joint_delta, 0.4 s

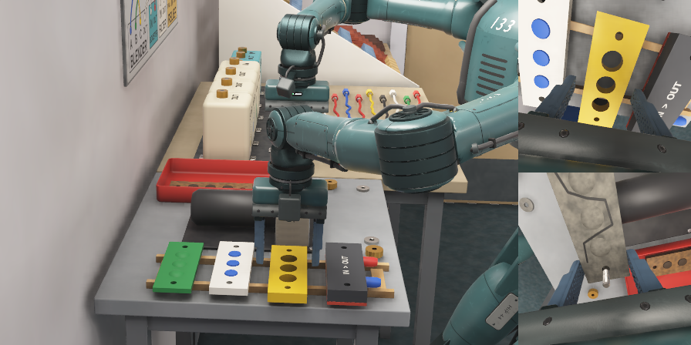R joints 93 33 -94 106 -88 87 -17, 427 -99 138, 0 0 -100, 100 -1 0, 57. L joints 82 42 -97 106 -99 80 -25, 435 164 50, 1 0 -100, -100 0 -1, 74. Torso joints 393. Base. Camera 432 1359 626, 4 -94 -35, -100 -5 1

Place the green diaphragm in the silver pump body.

R548502539492557552518490 L532431535339553540399500 B500500500
